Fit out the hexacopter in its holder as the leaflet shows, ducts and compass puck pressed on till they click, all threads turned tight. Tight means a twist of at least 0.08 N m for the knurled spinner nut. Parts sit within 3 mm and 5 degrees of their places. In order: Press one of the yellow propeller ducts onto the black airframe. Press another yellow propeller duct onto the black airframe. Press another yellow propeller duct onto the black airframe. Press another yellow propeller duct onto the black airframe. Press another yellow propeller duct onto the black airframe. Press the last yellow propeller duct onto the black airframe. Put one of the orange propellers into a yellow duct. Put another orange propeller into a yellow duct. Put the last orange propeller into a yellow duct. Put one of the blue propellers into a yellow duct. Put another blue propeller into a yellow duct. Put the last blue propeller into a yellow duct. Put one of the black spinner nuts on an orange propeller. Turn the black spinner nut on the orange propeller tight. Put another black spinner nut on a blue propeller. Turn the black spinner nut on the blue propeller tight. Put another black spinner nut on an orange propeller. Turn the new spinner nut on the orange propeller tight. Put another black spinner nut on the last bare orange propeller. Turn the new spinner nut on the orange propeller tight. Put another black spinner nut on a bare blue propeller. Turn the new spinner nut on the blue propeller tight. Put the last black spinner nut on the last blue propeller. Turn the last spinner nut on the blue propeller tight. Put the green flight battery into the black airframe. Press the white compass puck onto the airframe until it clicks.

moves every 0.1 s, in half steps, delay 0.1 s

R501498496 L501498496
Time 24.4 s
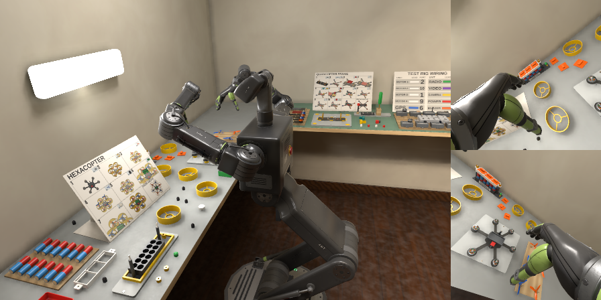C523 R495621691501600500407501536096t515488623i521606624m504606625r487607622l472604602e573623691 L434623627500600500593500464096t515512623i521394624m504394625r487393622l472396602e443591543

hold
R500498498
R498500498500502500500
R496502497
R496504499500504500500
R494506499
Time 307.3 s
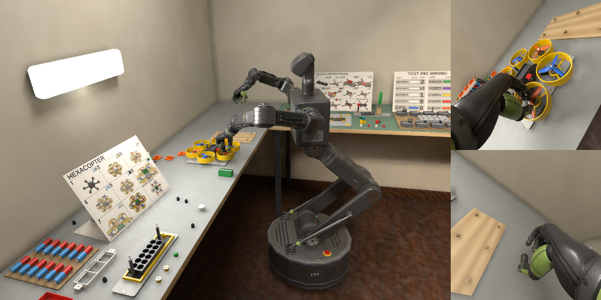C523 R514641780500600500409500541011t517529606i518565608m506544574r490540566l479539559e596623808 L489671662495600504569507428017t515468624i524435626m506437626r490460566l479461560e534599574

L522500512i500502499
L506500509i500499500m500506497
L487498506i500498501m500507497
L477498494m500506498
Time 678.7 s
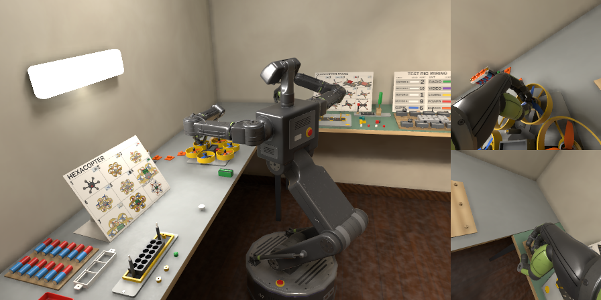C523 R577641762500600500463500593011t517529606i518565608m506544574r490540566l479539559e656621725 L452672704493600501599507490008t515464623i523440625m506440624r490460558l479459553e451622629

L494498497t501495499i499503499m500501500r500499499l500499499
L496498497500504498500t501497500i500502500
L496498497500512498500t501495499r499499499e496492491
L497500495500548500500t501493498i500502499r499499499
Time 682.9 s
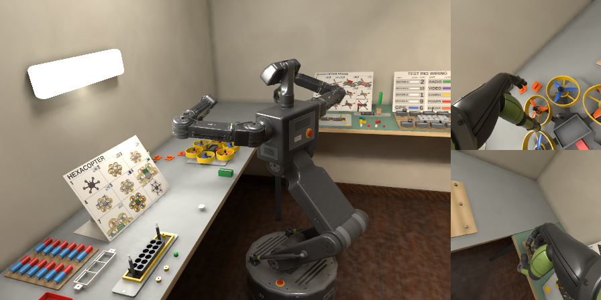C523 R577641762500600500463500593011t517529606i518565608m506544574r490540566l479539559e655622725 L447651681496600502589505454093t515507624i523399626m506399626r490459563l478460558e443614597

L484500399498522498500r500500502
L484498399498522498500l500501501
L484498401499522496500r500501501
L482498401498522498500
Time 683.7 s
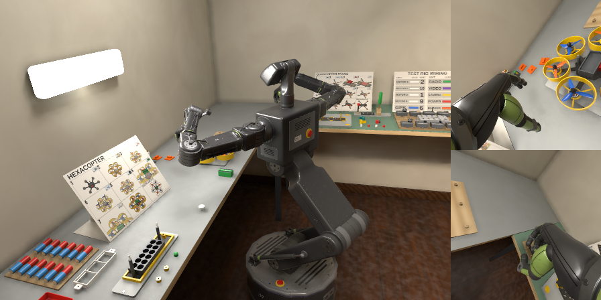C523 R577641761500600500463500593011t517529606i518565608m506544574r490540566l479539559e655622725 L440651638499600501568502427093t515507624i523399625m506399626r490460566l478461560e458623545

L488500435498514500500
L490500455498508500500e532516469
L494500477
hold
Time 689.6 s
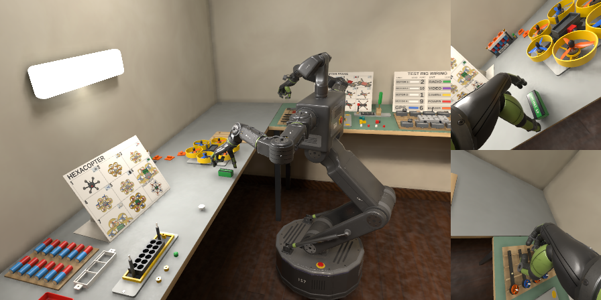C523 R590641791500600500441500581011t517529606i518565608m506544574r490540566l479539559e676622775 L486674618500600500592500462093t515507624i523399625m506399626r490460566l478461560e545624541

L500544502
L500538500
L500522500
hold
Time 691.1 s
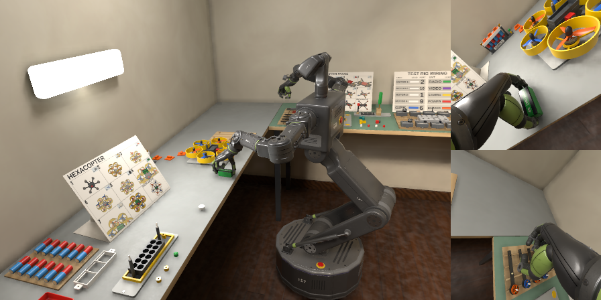C523 R590641791500600500441500581011t517529606i518565608m506544574r490540566l479539559e676622775 L486682618500600500592500461074t515497624i523408626m506407626r490460566l478461560e545624541

Lt500501500i500504500m500505500
Lt500495500i500501500m500501500
Lt501485500i500503500m500503499r500499498l501499498
Lt501477499i500506500m500507499r500500497
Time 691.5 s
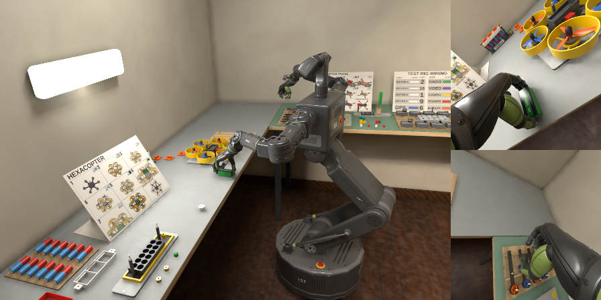C523 R590641791500600500441500581011t517529606i518565608m506544574r490540566l479539559e676622775 L486682618500600500592500461069t515495624i523411626m506411626r490460566l478461560e545624541

Lt501478499i500509501m500510499r500500497l501500497
Lt501479498i499511500m500512499r500500497l500500497
Li499512500r500500497
Lr500500497l500500498
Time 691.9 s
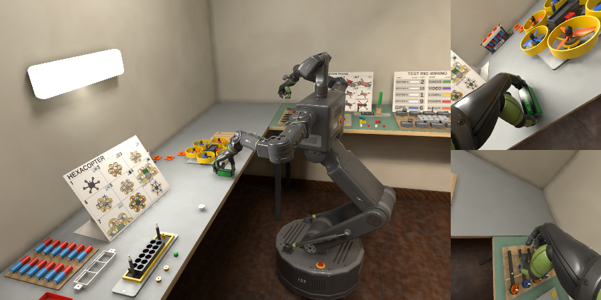C523 R590641791500600500441500581011t517529606i518565608m506544574r490540566l479539559e676622775 L486682618500600500592500461067t515492625i524411626m506410625r490460562l479461556e545624541

Lr500500497l501499498
L500494500
L500474500i500510500r500499497l500499498
L500450502
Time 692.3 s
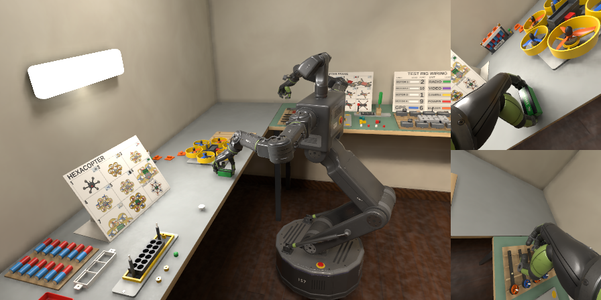C523 R590641791500600500441500581011t517529606i518565608m506544574r490540566l479539559e676622775 L486681618500600500592500461067t515493624i523411626m506411625r490460559l479460554e545624541

L499434506500510500500
L498430512500522500500r499499499l500499499
L492436523500532500500
L489448537500536500500
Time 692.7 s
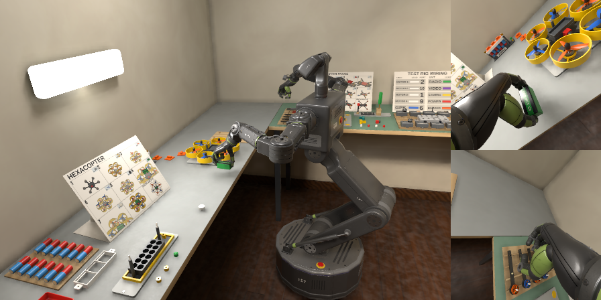C523 R590641791500600500441500581011t517529606i518565608m506544574r490540566l479539559e676622775 L486669619500600500589500454067t515493624i524411626m506411625r490459557l478459552e545624541

L487460546500536500500r500498499l500500499
L486470554500538500500
L483480558502538500500
L483486560502536500500
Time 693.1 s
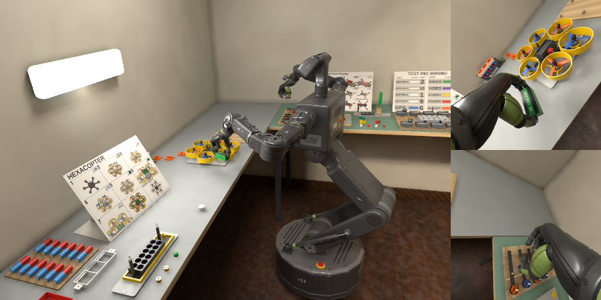C523 R590641791500600500441500581011t517529606i518565608m506544574r490540566l479539559e676622775 L484660629500600499572500431067t515493624i524411626m506411625r490457556l478458551e536624546

L485492560500536500500e450492539
L485496560500538500500e453490544
L483498560500538502500e453492546
L483498560500536502500e454494550
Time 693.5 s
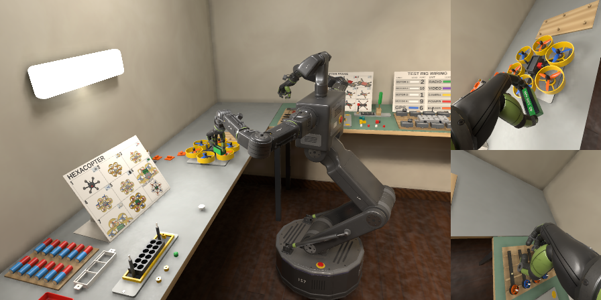C523 R590641791500600500441499581011t517529606i518565608m506544574r490540566l479539559e676621775 L480658643500600500550500413067t515493624i524411626m506411625r490457556l478458551e525622555

L485498560502536500500e455494555
L485496560502538500500e457498555
L485496560500538500500e458498559
L485496560500536500500e459496566
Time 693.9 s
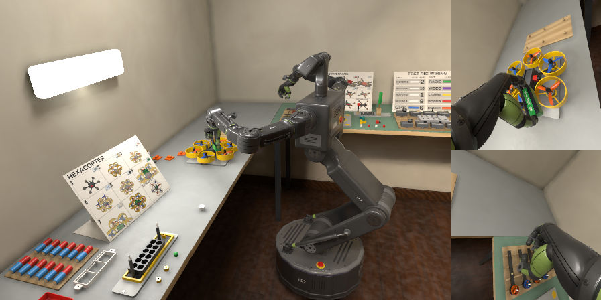C523 R590641791500600500441500581011t517529606i518565608m506544574r490540566l479539559e676622775 L476658656500600500523500403067t515493624i524411626m506411625r490457556l478458551e514621567

L485498560500536502500e463498568
L485498560502538502500e464502575
L485498560500538500500e469502578
L485498558500536500500e472500582
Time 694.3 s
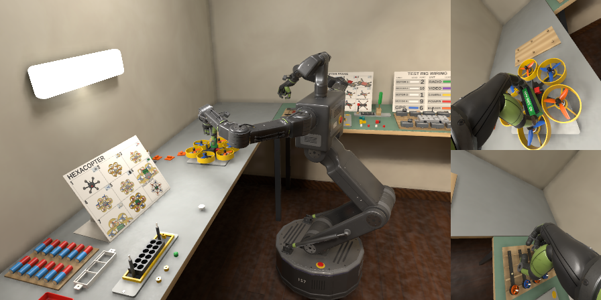C523 R590641791500600500441500581011t517529606i518565608m506544574r490540566l479539559e676622775 L472658670499600500494500400067t515493624i524411626m506411625r490457556l478458551e506621582

L485506556500532502500e479502578
L487514548502526502500
L493528527500514500500t502478498i498511500
L499536508500504500500
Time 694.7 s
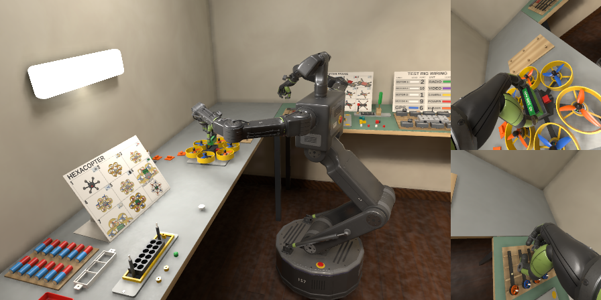C523 R590641791500600500441500581011t517529606i518565608m506544574r490540566l479539559e676621775 L469660683499600500470500405067t515493624i524411626m506411625r490457556l478458551e501622599

L500522498
L501504496
hold
hold
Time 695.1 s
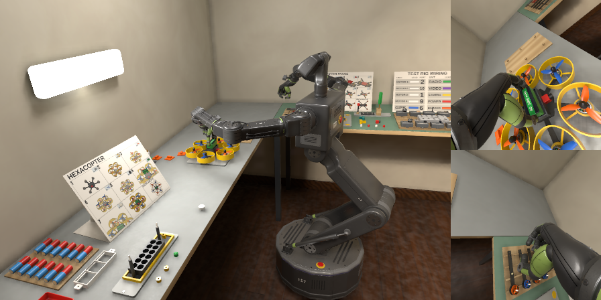C523 R590641791500600500441500581011t517529606i518565608m506544574r490540566l479539559e676622775 L468665684499600500468500405067t516493624i523411626m506411625r490457556l478458551e500624601

hold
hold
L503496496
L503496494
hold
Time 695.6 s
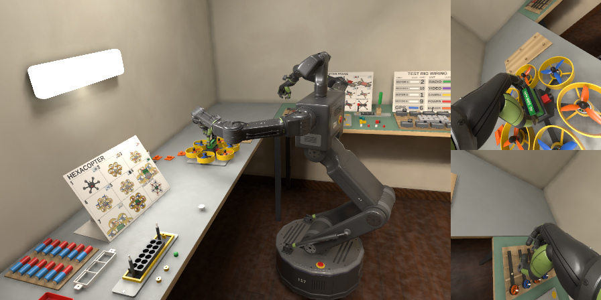C523 R590641791500600500441500581011t517529606i518565608m506544574r490540566l479539559e676622775 L468665683499600500469500405067t516493624i523411626m506411625r490457556l478458551e500624600

hold
hold
L503502494504504509500
L504508491510506514500t500478498i500511500
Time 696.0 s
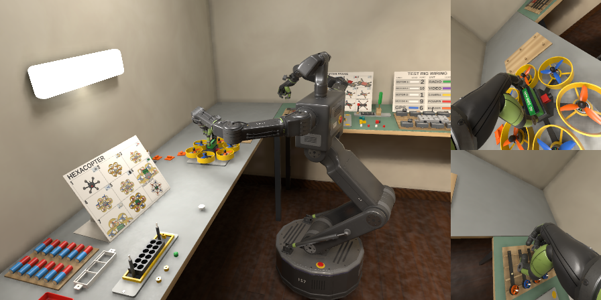C523 R590641791500600500441500581011t517529606i518565608m506544574r490540566l479539559e676622775 L469666683497600501467500406067t516493624i523411626m506411625r490457556l478458551e501625599

L501506492508504510500
hold
hold
hold
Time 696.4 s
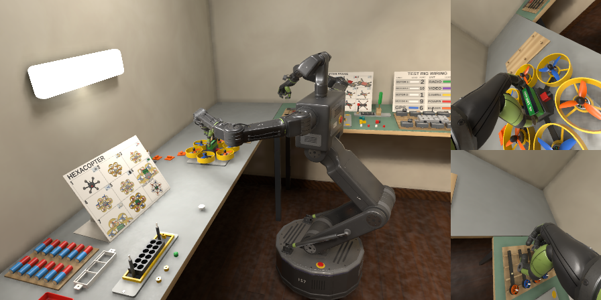C523 R590641791500600500441500581011t517529606i518565608m506544574r490540566l479539559e676622775 L469666683492600505466502406067t515493624i524411626m506411626r490457556l478458551e501626596

L502502498498496512500
L505502497496492522500
L503500496497494516500
hold
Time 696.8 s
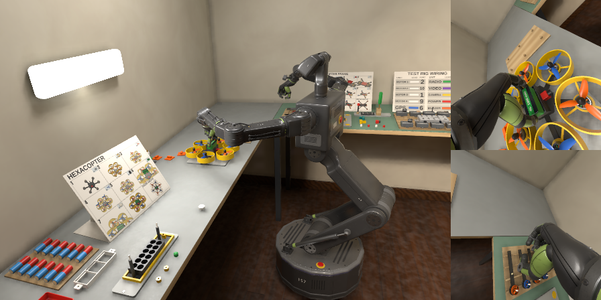C523 R590641791500600500441500581011t517529606i518565608m506544574r490540566l479539559e676622775 L469666683483598502469496405067t515493624i524411626m506411626r490457556l478458551e502625594

hold
hold
L505498497498494512500
L509494498496492522500
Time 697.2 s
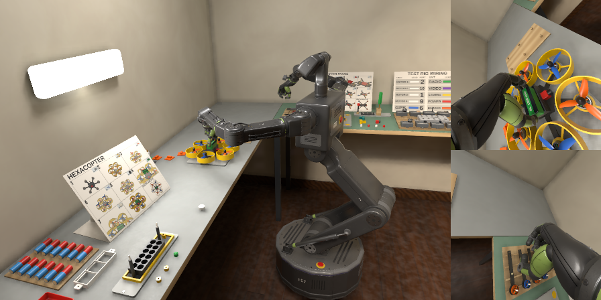C523 R590641791500600500441500581011t517529606i518565608m506544574r490540566l479539559e676622775 L469666682481598501470495405067t515493624i524411626m506411626r490457556l478458551e502624594

L507494497497494516500
L504496499
hold
hold
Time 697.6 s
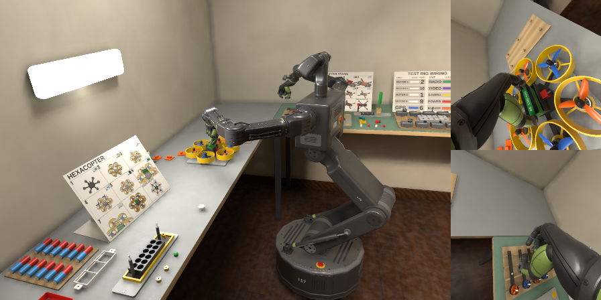C523 R590641791500600500441500581011t517529606i518565608m506544574r490540566l479539559e676622775 L469666682472596498475490404067t515493624i524411626m506411626r490457556l478458551e502623592

L502496500498500500500
L502496500494498499500
L502498500
L502500500
L502504498
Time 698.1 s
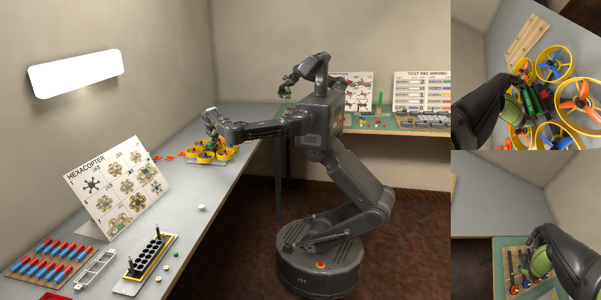C523 R590641791500600500441500581011t517529606i518565608m506544574r490540566l479539559e676622775 L469666682473596495475488404067t515493624i524411626m506411626r490457556l478458551e502622593

L502506498
L500508498
L500510498
Le500496502
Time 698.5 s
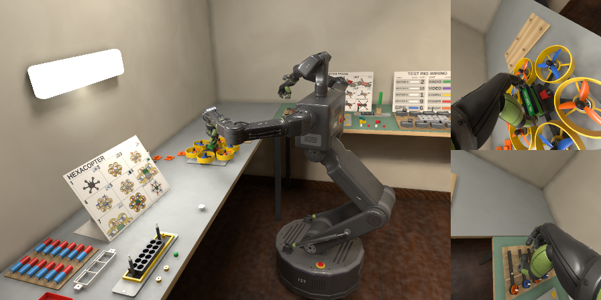C523 R590641791500600500441500581011t517529606i518565608m506544574r490540566l479539559e676621775 L470667683472596496475488404067t515493624i524411626m506411625r490457556l478458551e502623593

L500510498498500498500
hold
Lt503478498i499510500m500510499
L498508498
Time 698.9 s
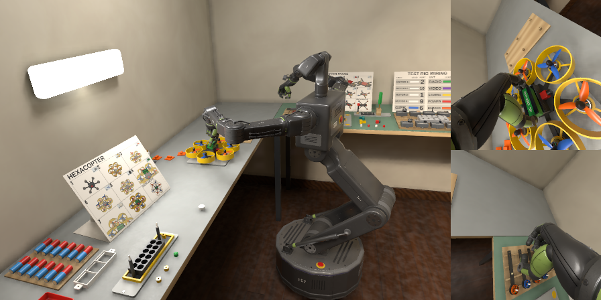C523 R590641791500600500441500581011t517529606i518565608m506544574r490540566l479539559e676621775 L470667683473596495476488404067t514493624i524412626m506412625r490457556l478458551e502622593

L498498498
L500490498
L500490498
hold
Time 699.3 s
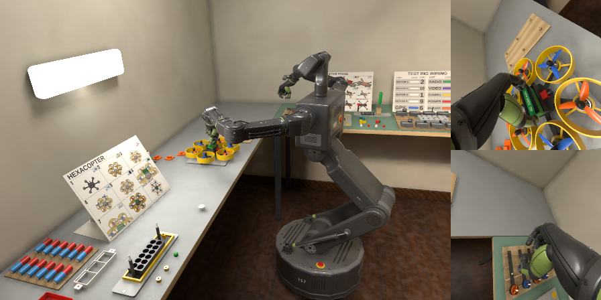C523 R590641791500600500441500581011t517529606i518565608m506544574r490540566l479539559e676621775 L469666683473596495475488404067t516493624i524411626m506412625r490457556l478458551e502621594

hold
hold
L500498498501500504500
L500502500501500506500
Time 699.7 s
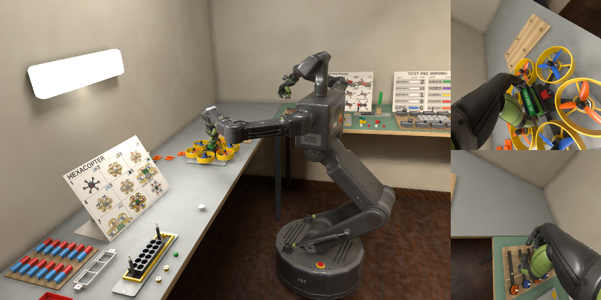C523 R590641791500600500441500581011t517529606i518565608m506544574r490540566l479539559e676621775 L469666683473596495475488404067t516493624i524411626m506412625r490457556l478458551e502621594

L502506498
L502506498500500502500
L500504498
L500508498
